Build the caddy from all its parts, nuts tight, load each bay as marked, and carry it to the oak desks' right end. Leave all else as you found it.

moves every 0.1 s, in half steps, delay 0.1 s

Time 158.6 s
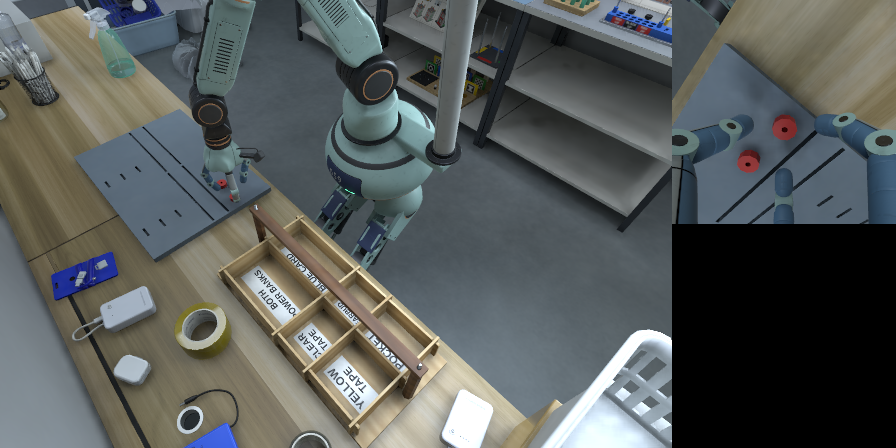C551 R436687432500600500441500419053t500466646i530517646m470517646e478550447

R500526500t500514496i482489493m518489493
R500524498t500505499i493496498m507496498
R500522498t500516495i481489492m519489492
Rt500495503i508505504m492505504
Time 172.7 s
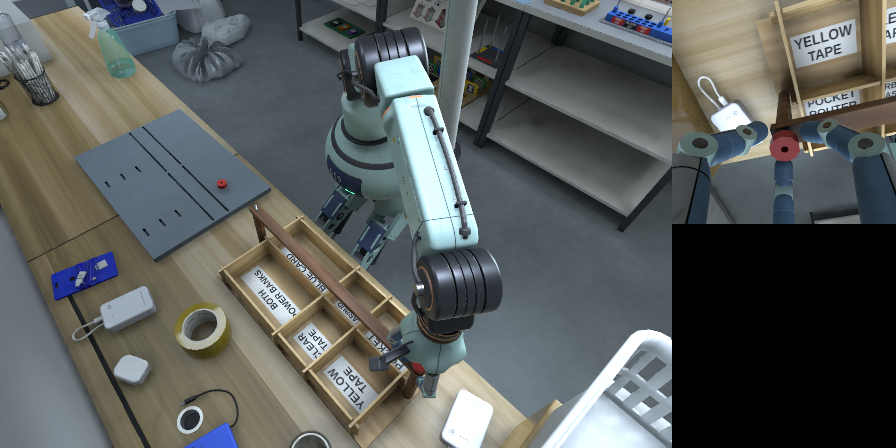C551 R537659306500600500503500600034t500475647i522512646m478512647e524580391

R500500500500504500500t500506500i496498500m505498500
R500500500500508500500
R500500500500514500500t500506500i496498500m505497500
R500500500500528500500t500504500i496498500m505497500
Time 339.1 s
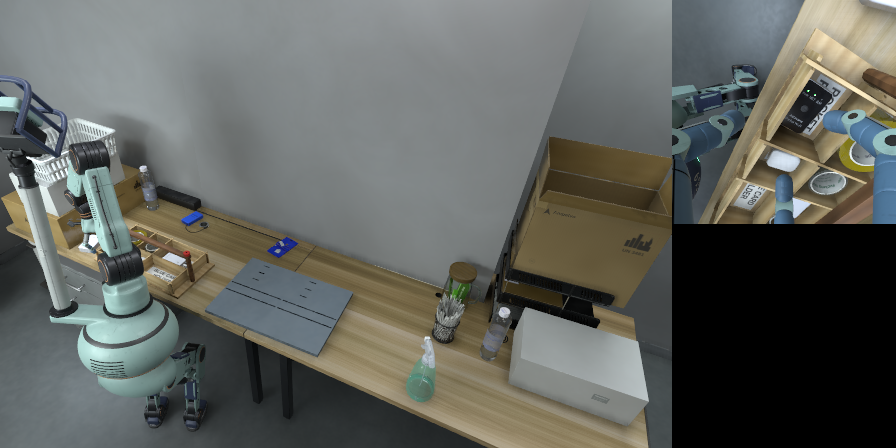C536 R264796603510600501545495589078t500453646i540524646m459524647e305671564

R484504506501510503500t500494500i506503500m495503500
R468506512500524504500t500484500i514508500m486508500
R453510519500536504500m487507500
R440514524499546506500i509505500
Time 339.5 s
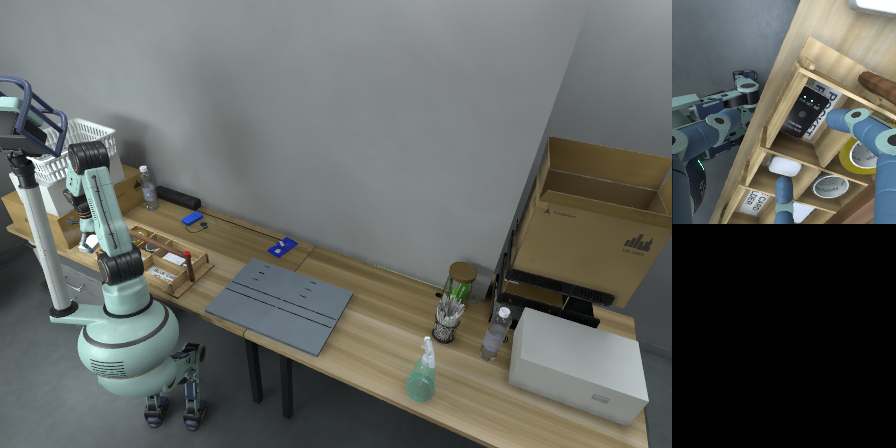C536 R259797604508600500556496583097t500443647i549528647m451529647e301673566

R430516531500554509500
R428516536500560509500
R432516540500560509500
R440516544500558509500
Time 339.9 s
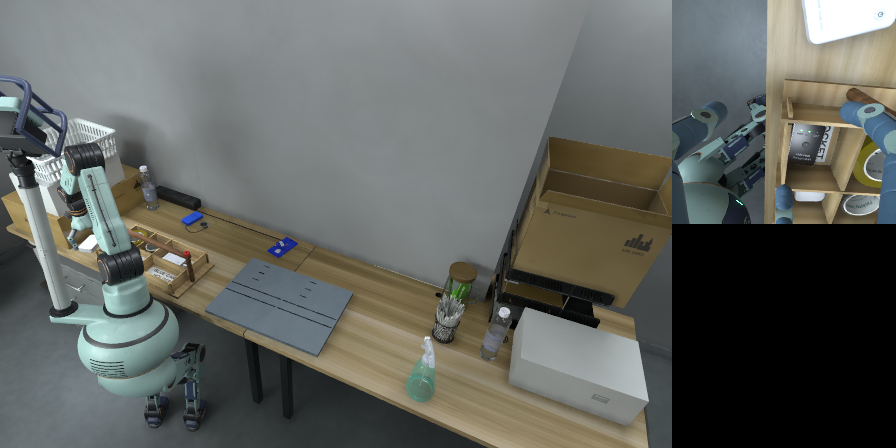C536 R244801611502600498585499553109t500437646i554531647m446531647e292680573

R446520549502556510500
R454524550502552510500
R467530551500548509500
R481534553501542507500
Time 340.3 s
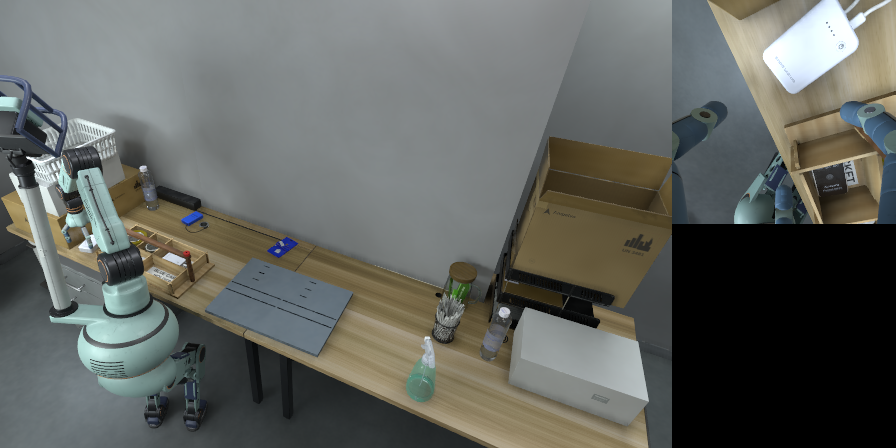C536 R233805621495600499599505515110t500437646i554531647m446531647e286687580

R494538554502534505500
R505540550500526504500
R507536544500522504500
R507528534501518503500
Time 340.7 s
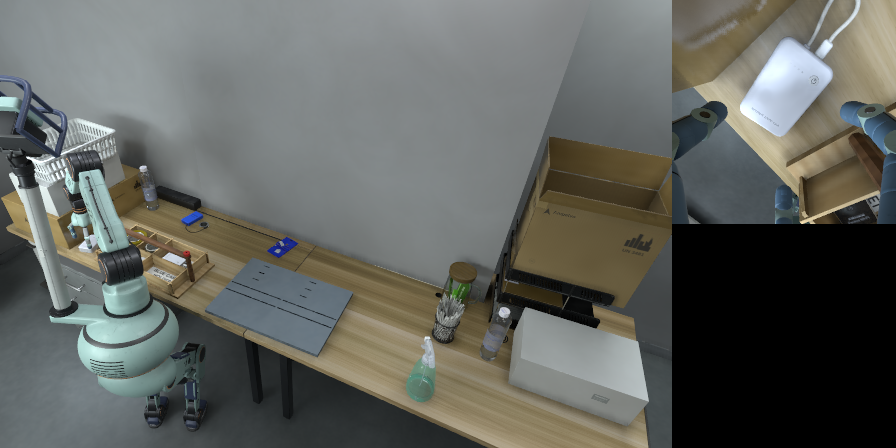C536 R232814633492600500599508491110t500437646i554531647m446531647e284694587

R504516517
R502506505
hold
hold
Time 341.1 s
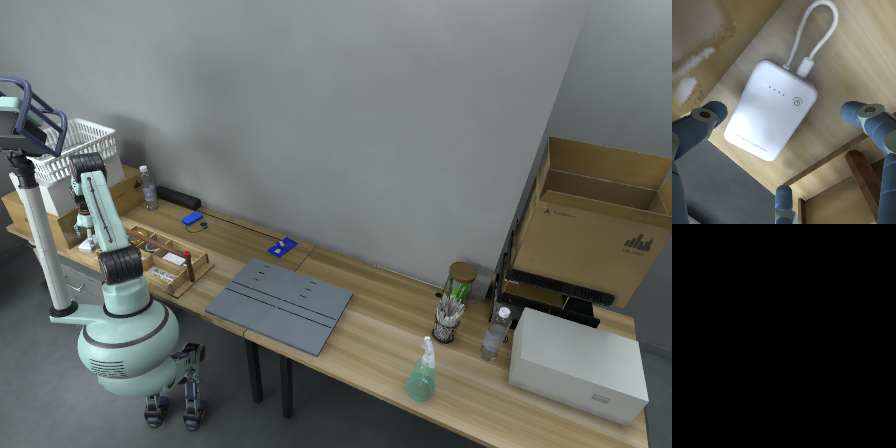C536 R233817636491600501598509485110t500437646i554531647m446531647e284696589

R492510503
R486522507
R486528507
R492528503
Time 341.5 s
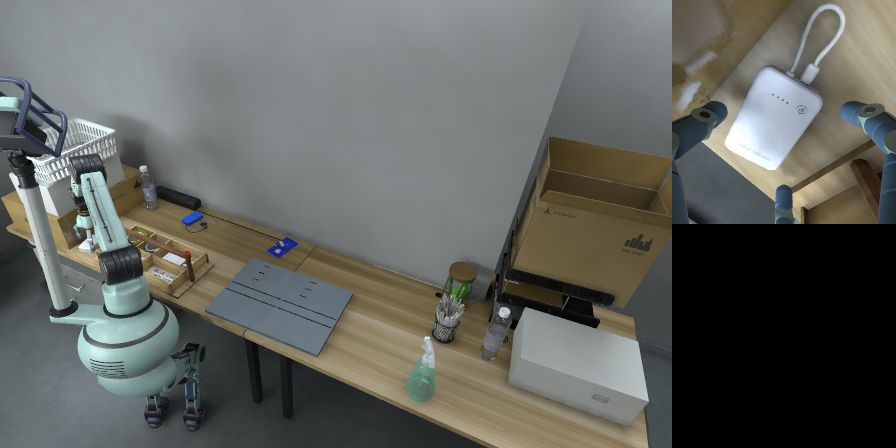C536 R230821637491600501599509485110t500437646i554531647m446531647e282699591

R497528501
R500526500
R500516500
hold
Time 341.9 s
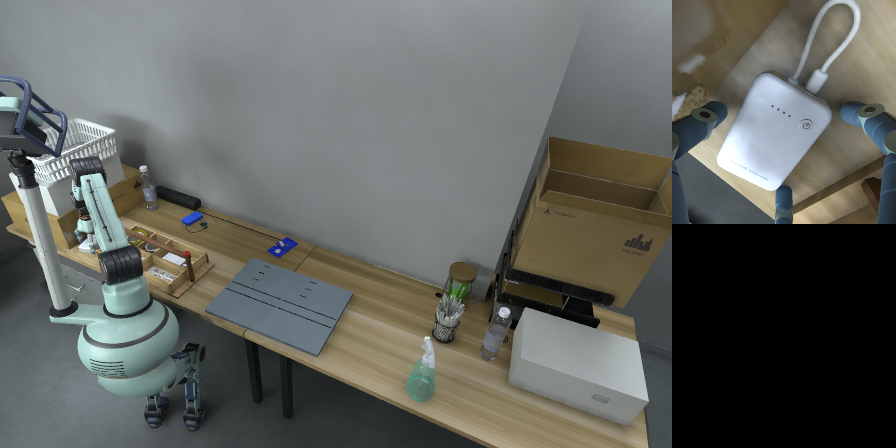C536 R230826637491600501599509485110t500437646i554531647m446531647e280702592

hold
hold
Rt500514500i491495500m509495500
Ri486492500m514492500
hold
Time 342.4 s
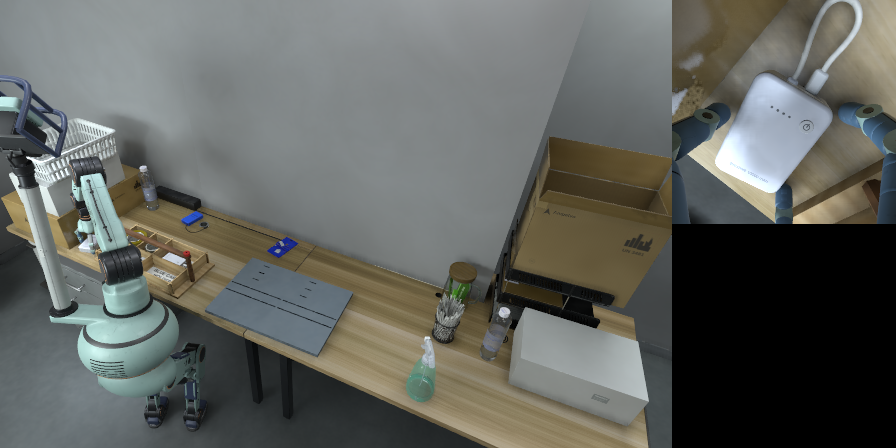C536 R230826637491600501599509485089t500448647i546527647m454527647e280702592

Rt500509499m507496500
Rt500514498i492494500m509494500
Rt500519497i488492499m512492499
Rt500522496i485489498m515489498
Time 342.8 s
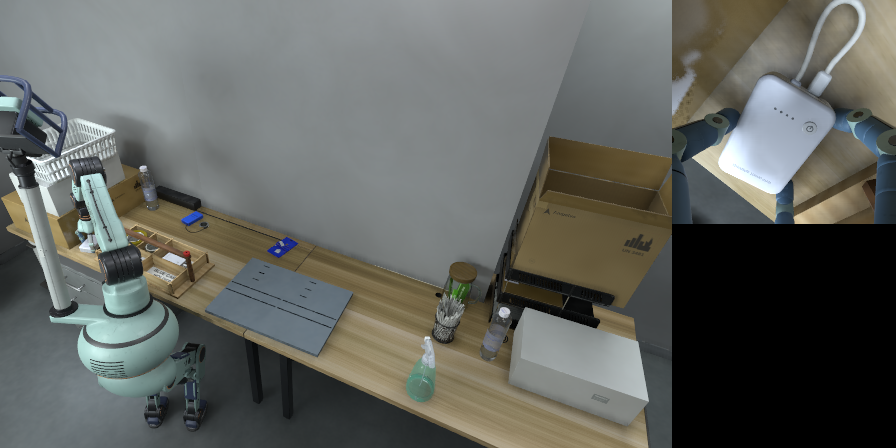C536 R230826637491600501599509485086t500450646i544527647m456527647e280702592

Rt500523496i482486497m517486497
Rt500523496i483484497m516483497
Rt500523497i484482497m515482497
hold
hold
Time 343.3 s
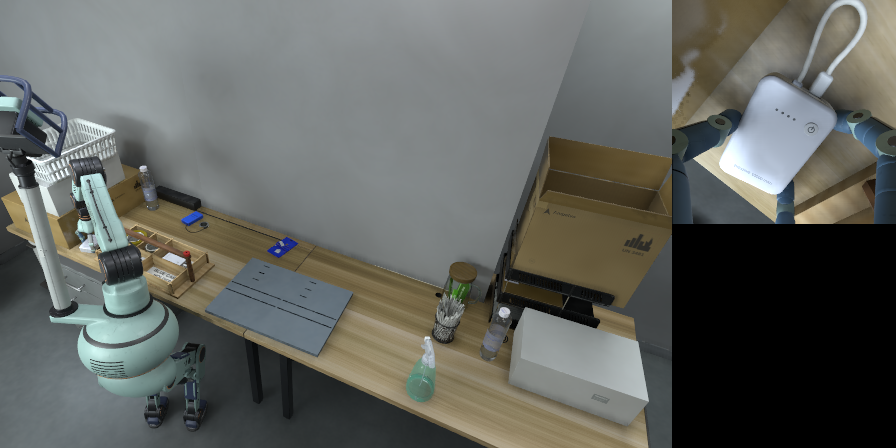C536 R230826637491600501599509485085t500451646i543527647m456527647e280702592

hold
R502484501
R503466499
R506452496
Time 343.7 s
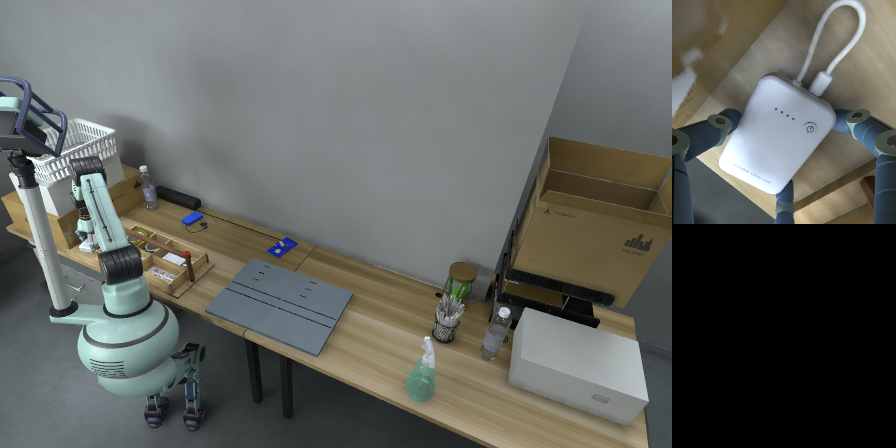C536 R230822637491600501599509485085t500450647i543527647m456526647e281700591

R508444492
R509432489
R513422484
R518408477
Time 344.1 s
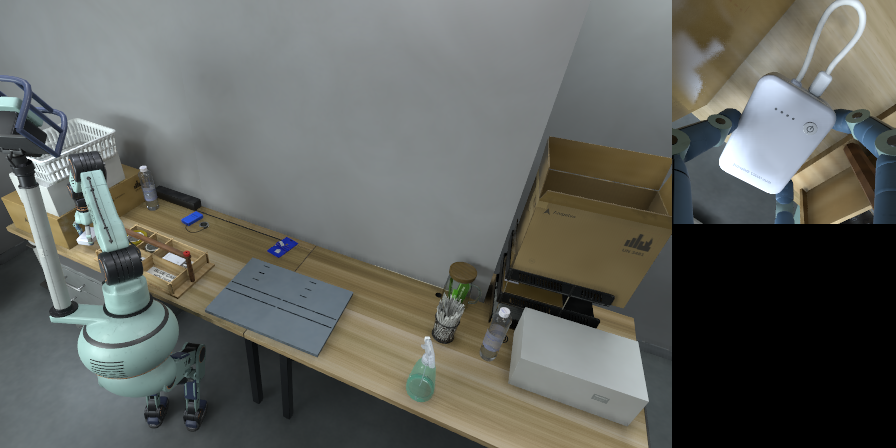C536 R232808635491600501598509485085t500450647i543527647m456526647e287691585

R520398474500498500500
R523394473500492500500
R528396475501482498500
R537408481502464496500
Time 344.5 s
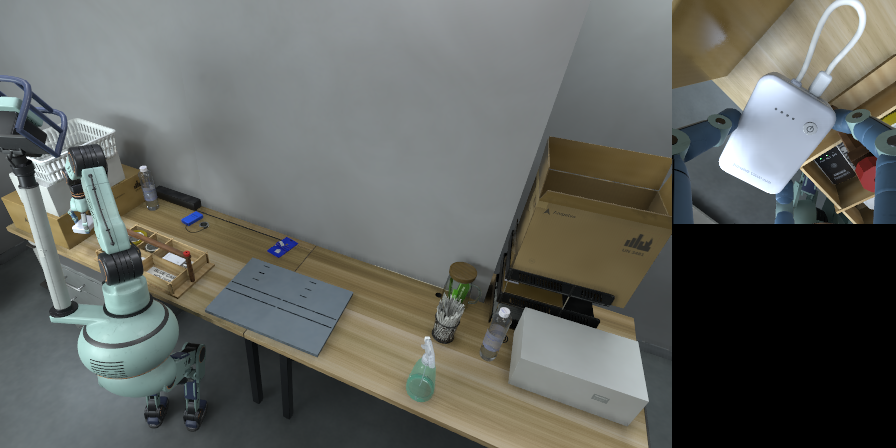C536 R239784629491600501599509495085t500450647i543527647m456526647e296679575

R544422489502444494500
R545446496504434495500
R543464501504432495500
R540478504504432495500
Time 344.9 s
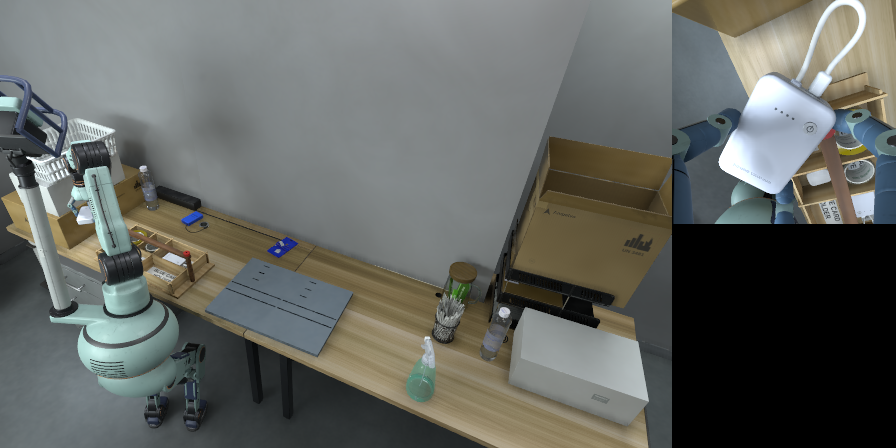C536 R247774628493600501593506537085t500450647i543527647m456526647e304673568

R538488508504432495500
R535494509504432495500
R535496509504432495500
R535498509504432495500
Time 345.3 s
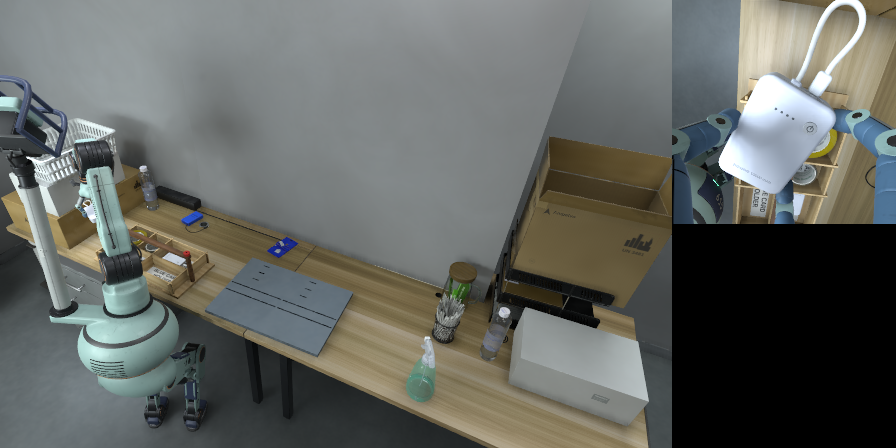C536 R256772630496600502558501581085t500450647i543527647m456526647e307672566

R537498510504432495500
R537498510504432495500
R535498509504432495500
R535498509504432495500
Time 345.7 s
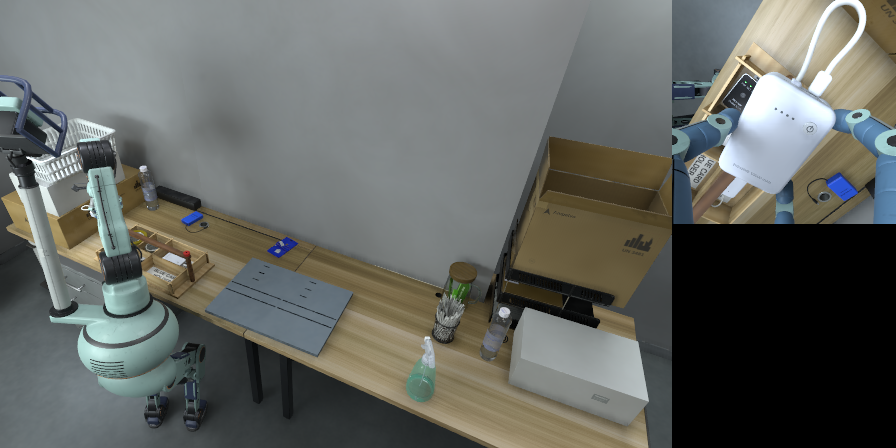C536 R263772632498600503517497598085t500450647i543527647m456526647e310671565

R535498509504432495500
R535498509504432495500
R535498509504432495500
R538498508504432495500
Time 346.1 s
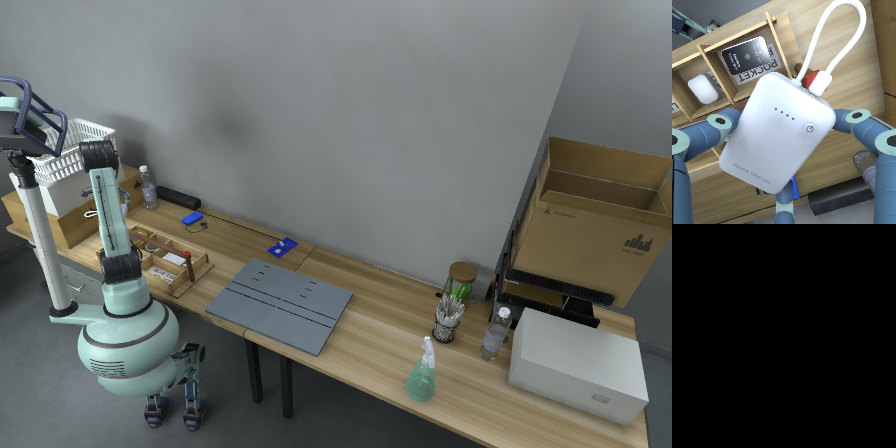C536 R271772634499600506467494594085t500450647i543527647m456526647e313670563

R541498505504432495500
R542500503504432495500
R545502502504432495500
R550502500502432494500
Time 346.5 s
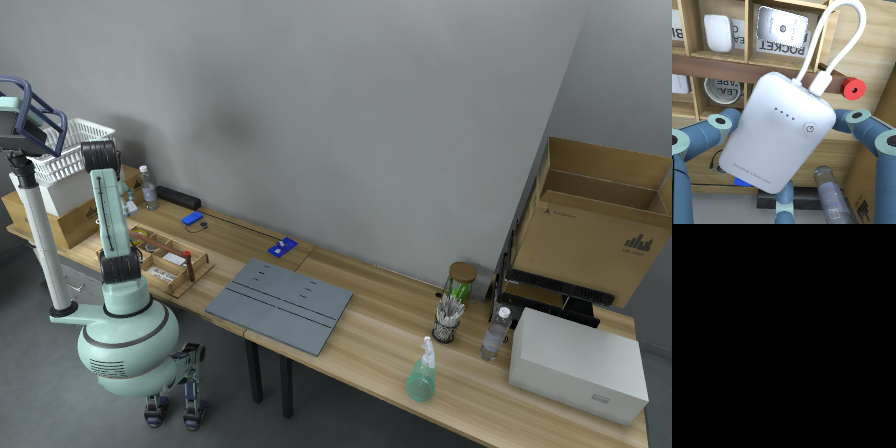C536 R282772635498600508421493560085t500450647i543527647m456526647e316669560

R552502496503432493500
R555504493503432493500
R561506489501432492500
R566508487500432491500
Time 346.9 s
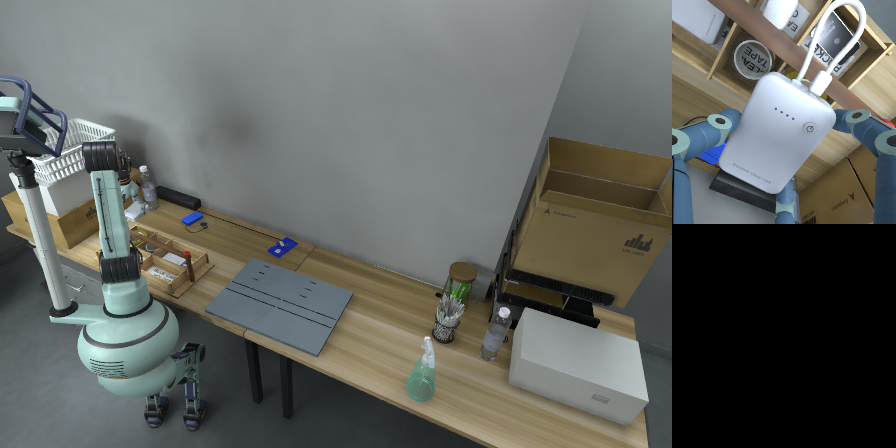C536 R294773633498600509401497514085t500450647i543527647m456526647e319667556

R569510486500432489500
R570514484500432489500
R573520483500432491500
R573528483500432491500
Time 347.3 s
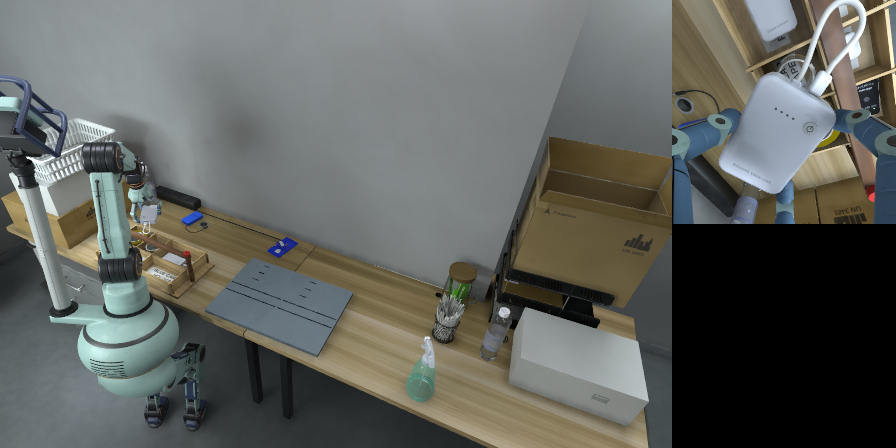C536 R310777630500600509407503464085t500450647i543527647m456526647e322666553

R573536483500432489500
R573546483500432489500
R571554483498432490500
R565556485498440490500
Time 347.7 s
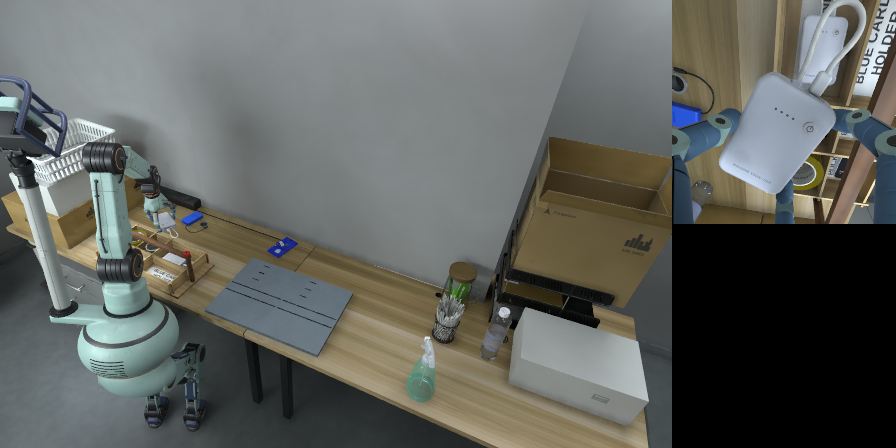C536 R324786627502600509431507428085t500450647i543527647m456526647e323667555

R558552488500448491500
R543542490499458493500
R532530492498470495500
R517516496499484497500
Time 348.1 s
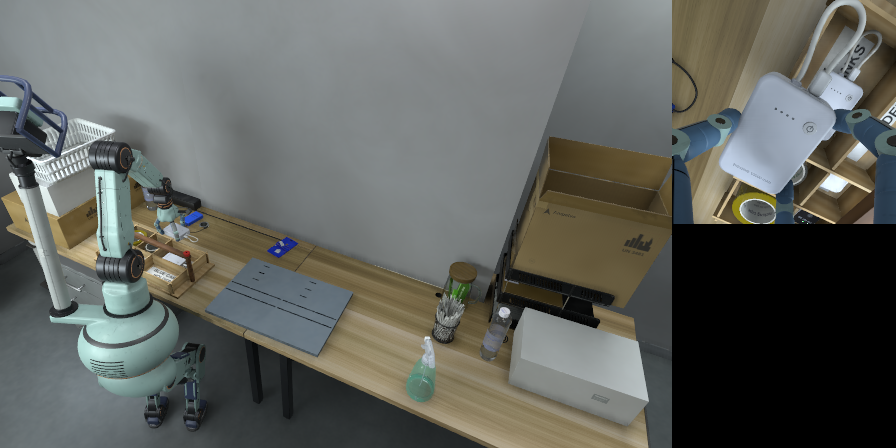C536 R334796625503600508458509410085t500450647i543527647m456526647e325669561

R505504498501494498500
hold
hold
R493510491
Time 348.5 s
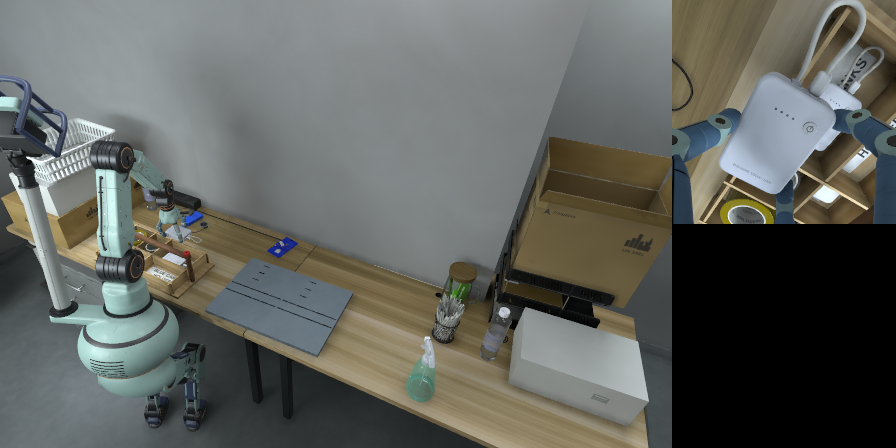C536 R335797625504600509461510409085t500450647i543527647m456526647e325669561

R488522482
R487526475
R486526472503500499500
R485526474
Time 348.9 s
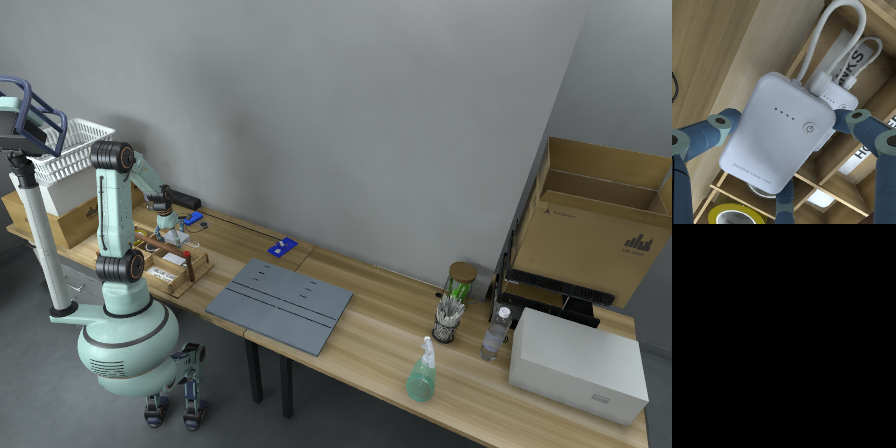C536 R331803619504599510461511409085t500450647i543527647m456526647e325669562

R487526475500500500500
R493526482
R496528489
R497526497
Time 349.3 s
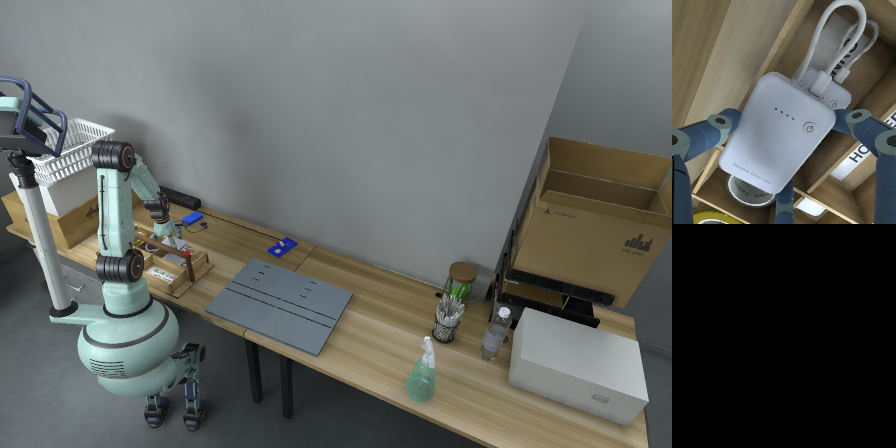C536 R330808616504599509460510409085t500450647i543527647m456526647e324670566

R498520499
hold
R500502500
hold
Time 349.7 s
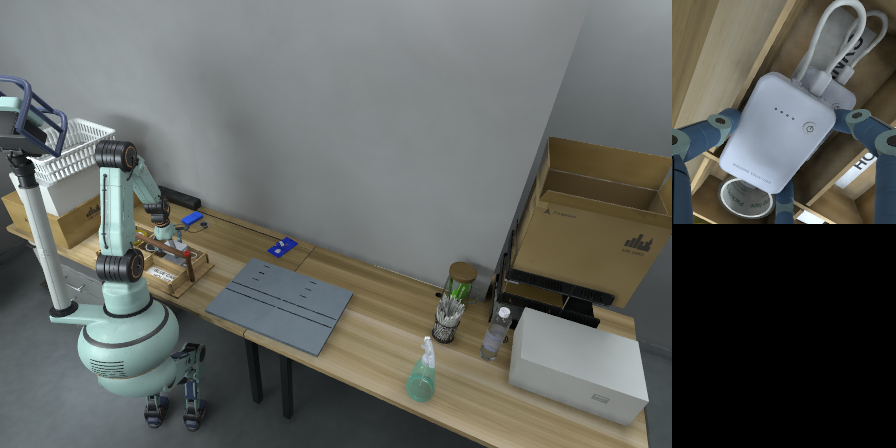C536 R330811616504599509461510409085t500450647i543527647m456526647e325672568

hold
R500500500t500501500i498497500m503498500
Ri499499500m501499500
Rt500499500i501500500m499500500
Rt500498500i502501500m497501500
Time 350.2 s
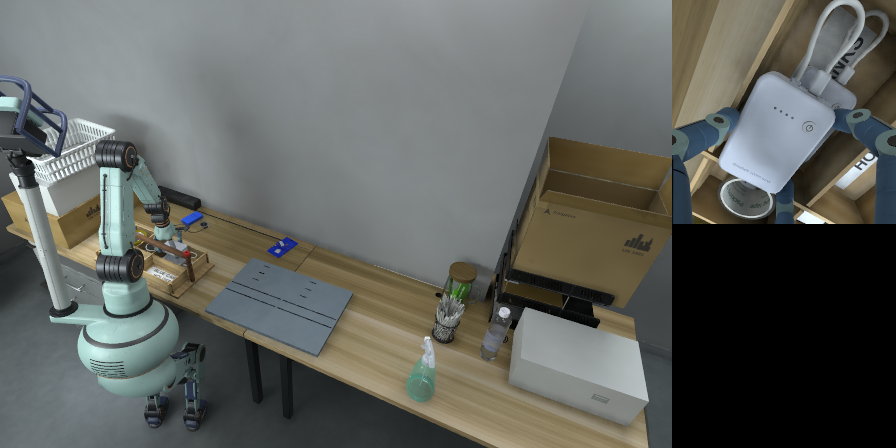C536 R330811616504599510461510409089t500448647i544527647m455527647e325672569

Rt500497500i504502500m496502500
Rt500497500i503502500
Rt500497500i502501500m499501500
Ri501500500
Rm500499500
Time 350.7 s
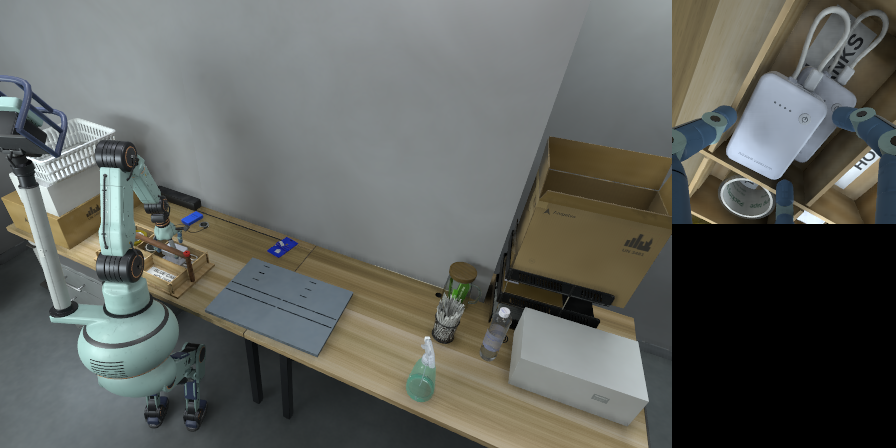C536 R330811616504599509461510409095t500444647i548528647m452528647e325672568

Ri501499500
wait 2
R500486500
R502472501
R507464509
R512462523
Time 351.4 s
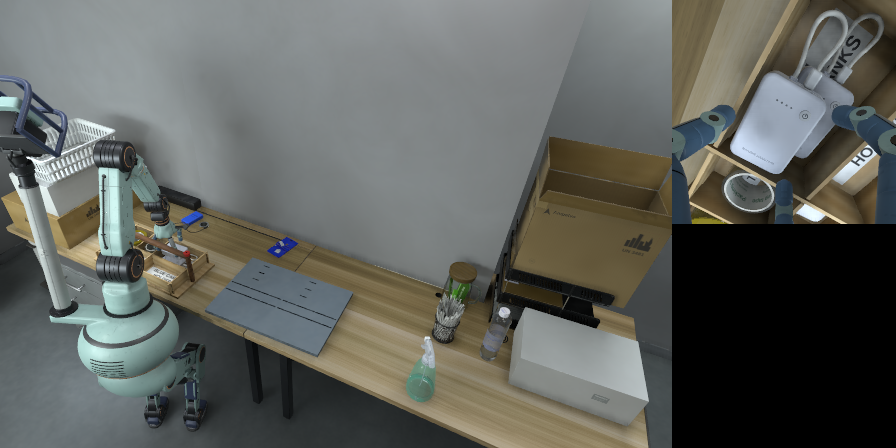C536 R330807616504599510461510409095t500444647i548528647m452528647e324670564

R518460534
R520460539
R517466536
R513476525
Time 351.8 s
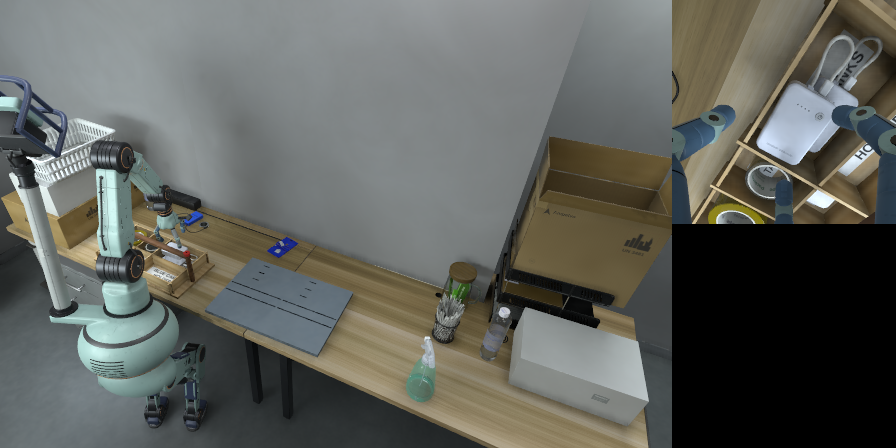C536 R334798624504599509461510409095t500444647i548528647m452528647e325669562

R507486514
hold
hold
hold
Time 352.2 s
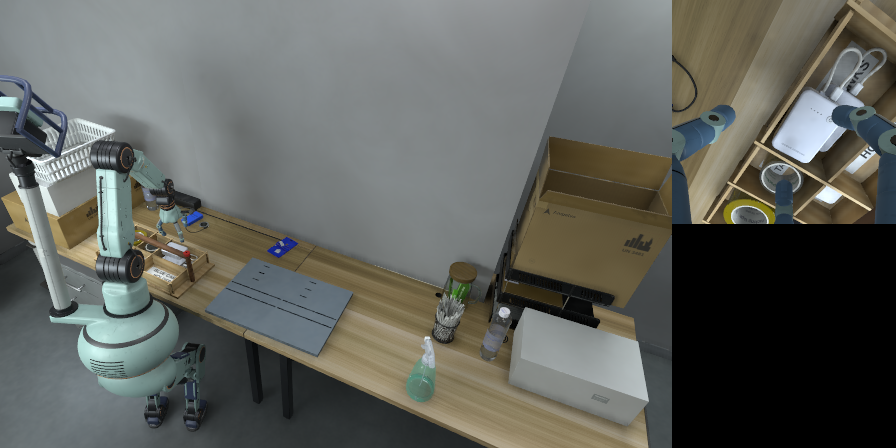C536 R335796626504599509461510409095t500444647i548528647m452528647e325669562

R508498506500510500500t500490500i510505500m491505500
R516496513499522502500
R526494525499532502500
R537490536499542502500i503502499
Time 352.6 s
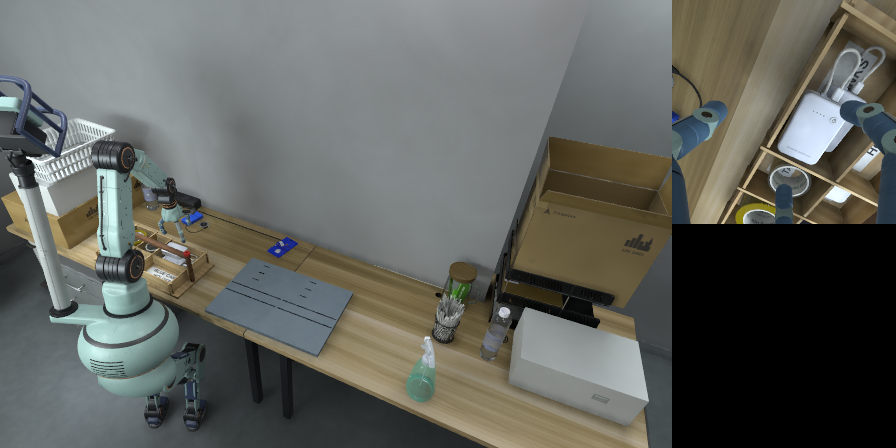C536 R338795629504600509448510415114t500435647i557532647m444532647e326670564

R551490548498552504500
R563492560500558504500
R572496566501558503500
R574500567499552502500
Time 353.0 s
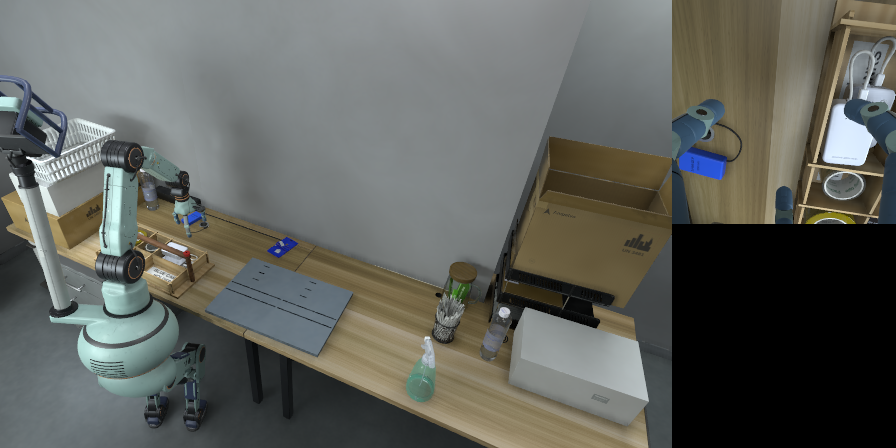C536 R353794643504600506415507448116t500434647i558533646m443533647e330674573

R567500562499544502500
R559500554499538502500
R545500541500530500500
R530500531502522501500
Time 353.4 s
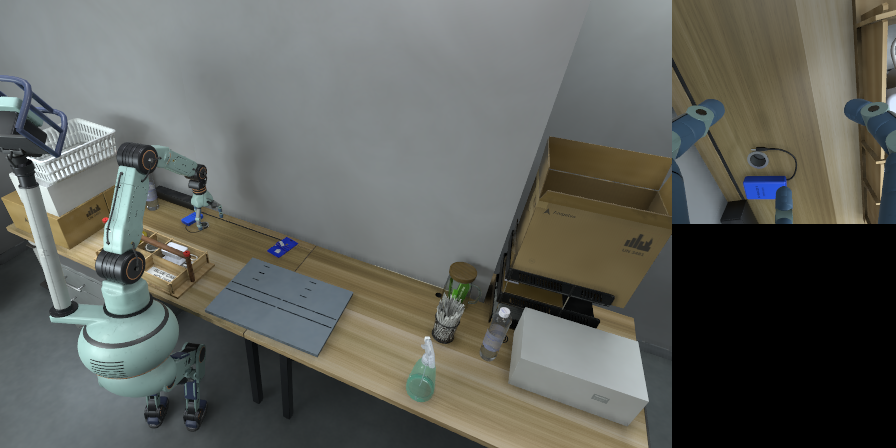C536 R364794652504600503405505469116t500434647i558533646m443533647e336681583

R517500516502512501500
R507500505
hold
hold
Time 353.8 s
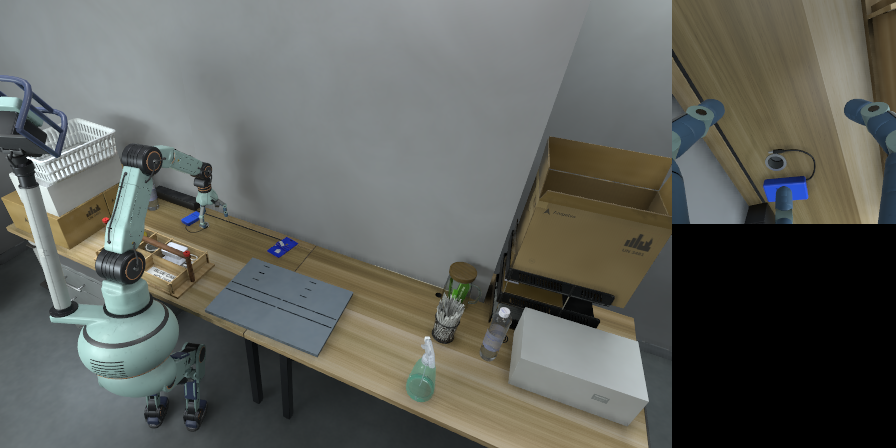C536 R366794655504600504403505475116t500434647i558533646m443533647e338683584

hold
B499499500
B497497500
B494492500
B490486500
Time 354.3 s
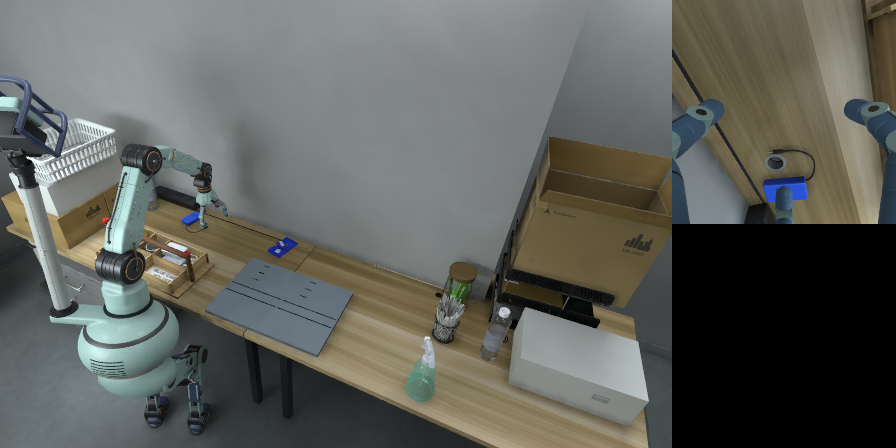C536 R367794654504600504403505475116t500434647i558533646m443533647e339682583

B486480500
B482475500
B479471500
B476468499
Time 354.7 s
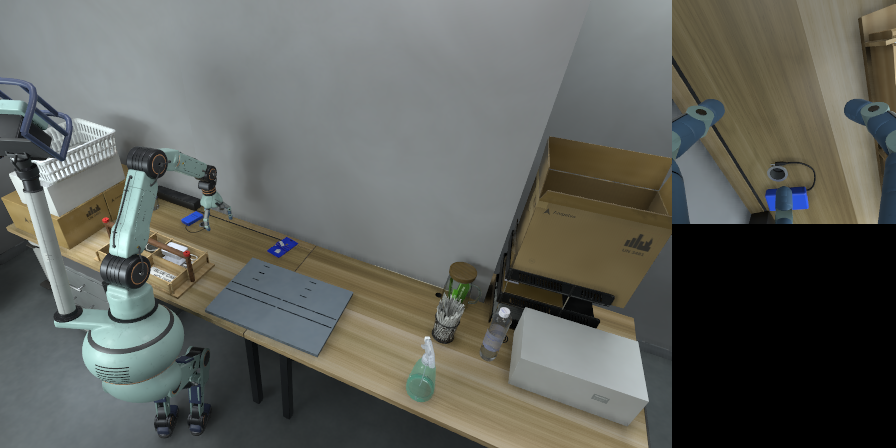C536 R377794646504600504403505475116t500434647i558533646m443533647e349682575

B475466499
B474464500
B474464500
B474465500
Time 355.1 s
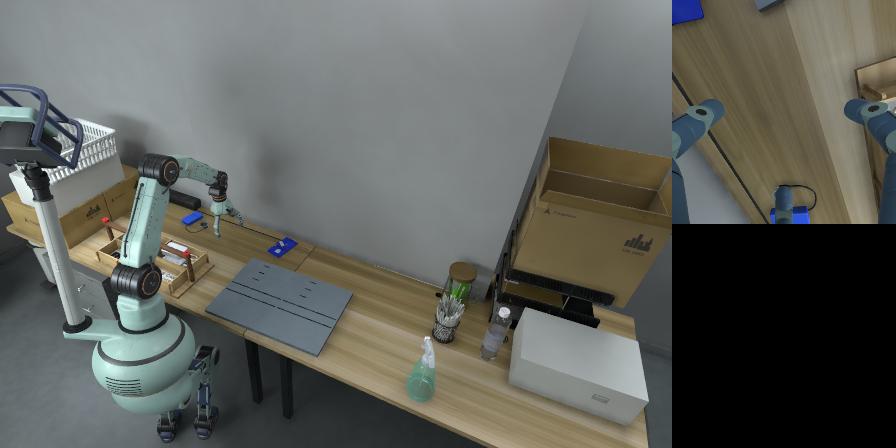C536 R392794633504600504403505475116t500434647i558533646m443533647e363682563

B476467500
B478469500
B481474500
B484478500
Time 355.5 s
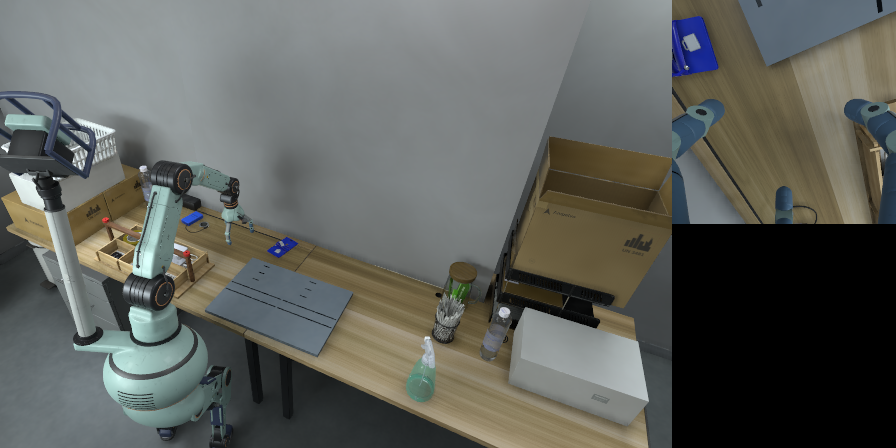C536 R404794624504600504403505475116t500434647i558533646m443533647e376682553

B487483500
B492489500
B496495500
hold
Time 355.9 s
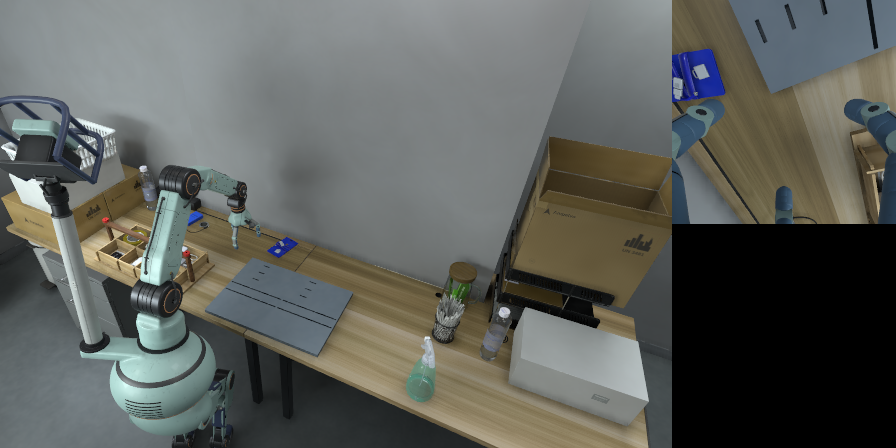C536 R410794619504600504403505475116t500434647i558533646m443533647e381682548

hold
hold
hold
R514500513500506500500
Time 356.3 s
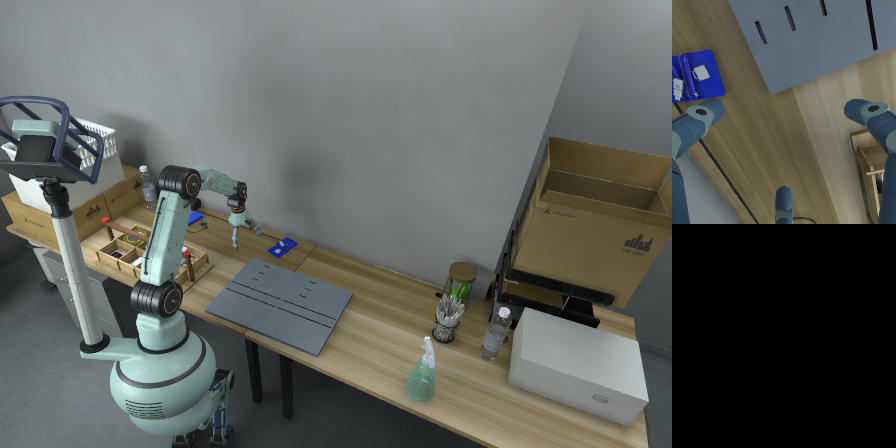C536 R410794619504600504403505475116t500434647i558533646m443533647e381682548

R530502526500514500500
R548510540499522502500
R558516551499532502500
R566532559499542502500
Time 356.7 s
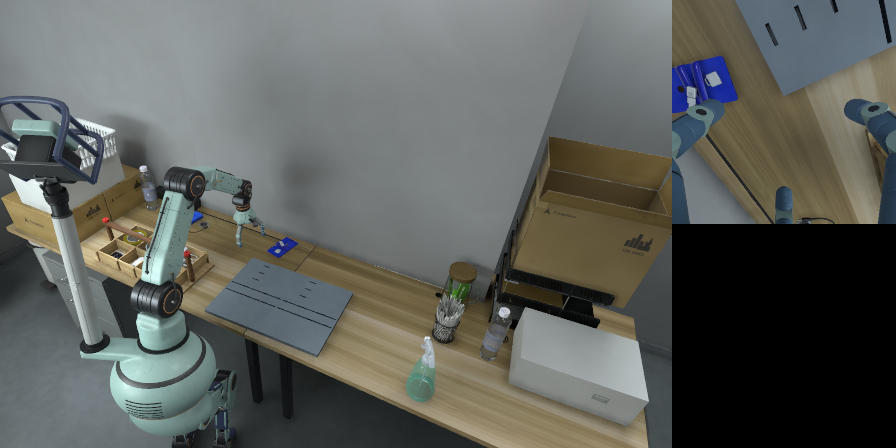C536 R419795627504600503400504491116t500434647i558533646m443533647e386690555

R571548563498552504500
R571562561500558504500
R566570559500560504500
R557566551501556503500
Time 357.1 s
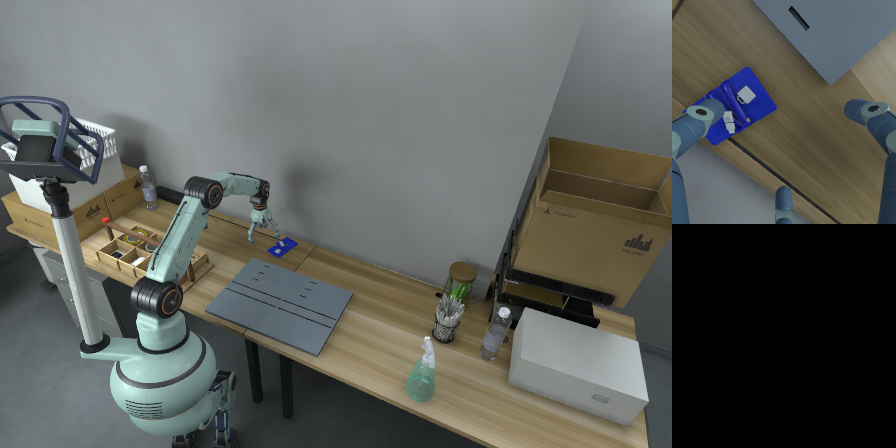C536 R434808640501600500405501532116t500434647i558533646m443533647e397710568

R550560546501550503500
R539546536501538503500
R528534525502526501500
R514518513503514499500
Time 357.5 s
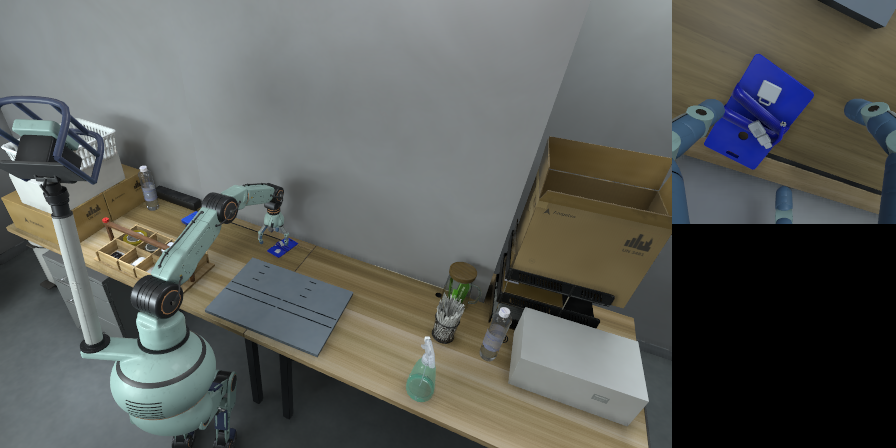C536 R442818647499600500417499556116t500434647i558533646m443533647e404729574

R505506504
hold
R500498500500500500500
hold
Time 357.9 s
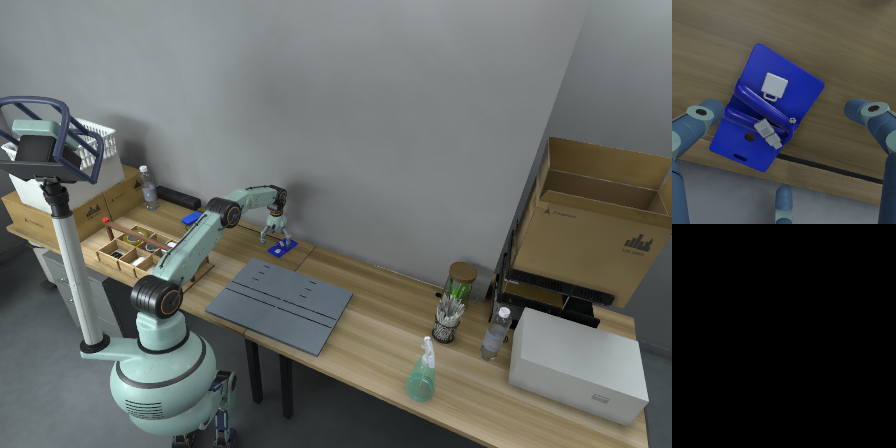C536 R443819648499600501420499560116t500434647i558533646m443533647e404730574

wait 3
R499500502
R498500504
hold
hold
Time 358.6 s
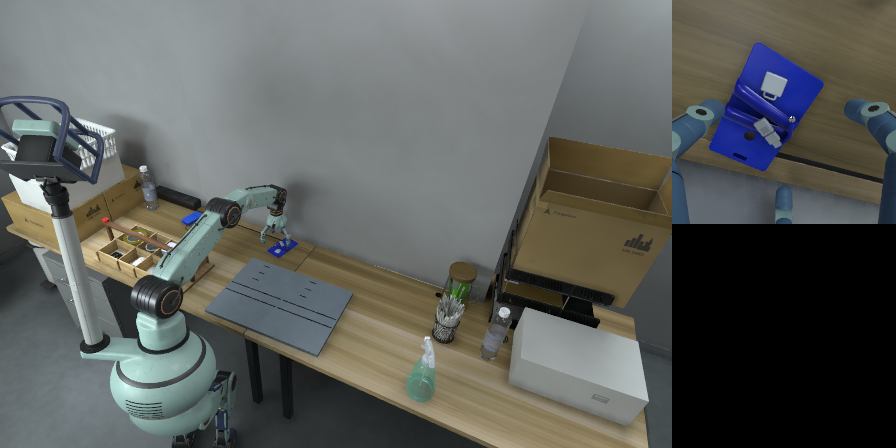C536 R443819649499600501420499560116t500434647i558533646m443533647e404730574

hold
Rt500498502i488493500m511494500
hold
Rt500497501
Rt500494500
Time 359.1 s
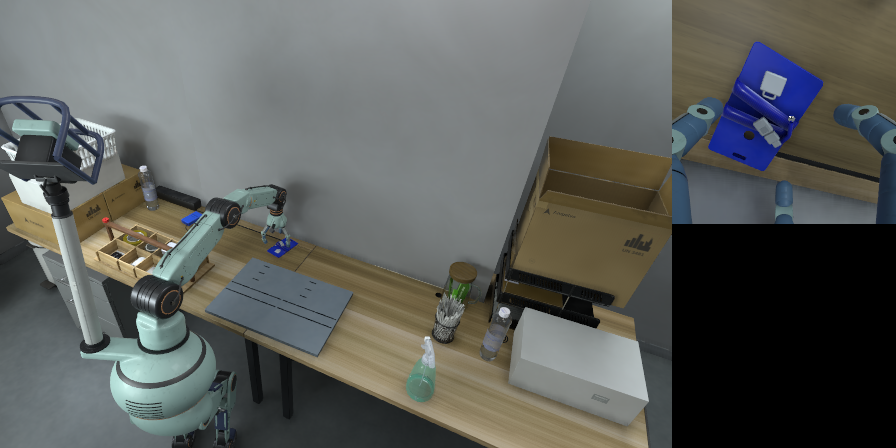C536 R443819649499600501420499560102t500432649i547527646m453527647e404730574

Rt500493499
Rt500493499
Rt500493499
Rt500494499
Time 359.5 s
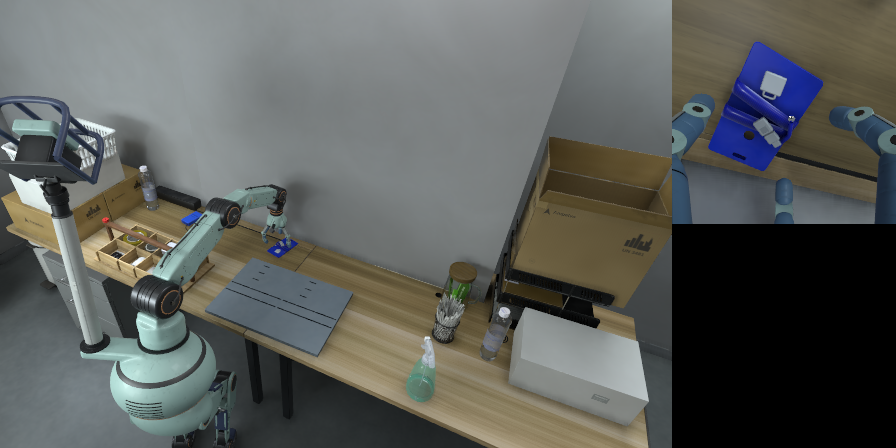C536 R443819649499600501420499560107t500421648i546526646m454527647e404730574

Rt500494499
Rt500495499
Rt500497499
hold
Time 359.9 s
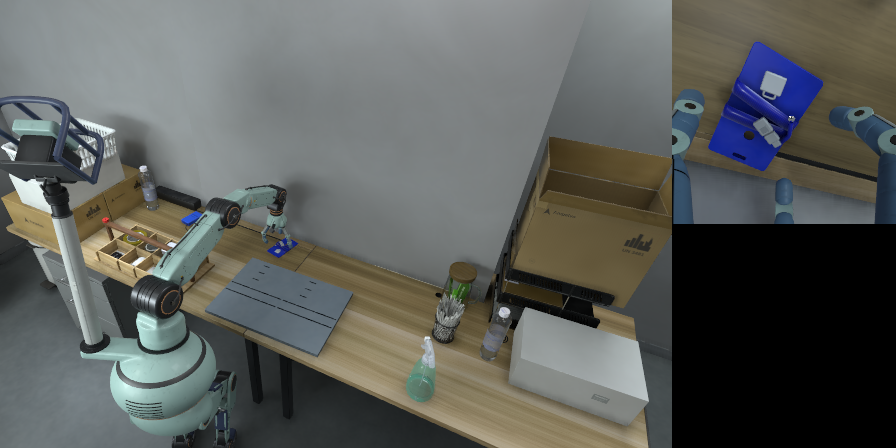C536 R443819649499600501420499560111t500416646i546526646m454527647e404730574

R500502500
R498516499t500501500
R498530499
R499536497
R501534498
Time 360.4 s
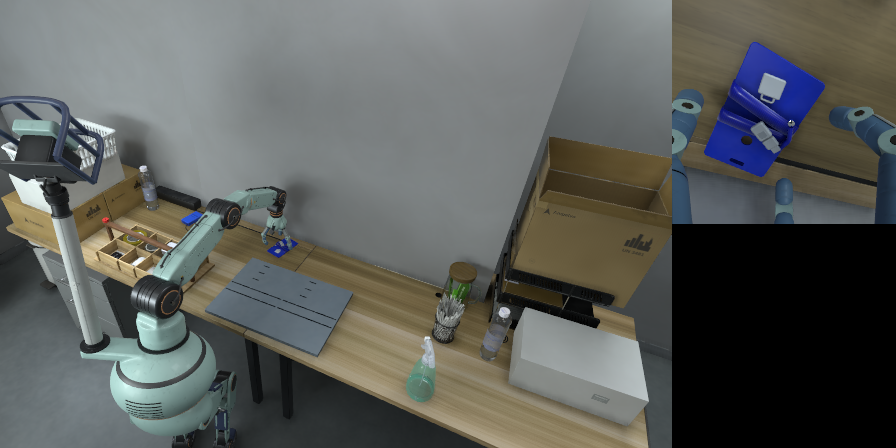C536 R442824648499600500420499560110t500417646i546526646m454527647e405733575

R500520500
hold
hold
hold
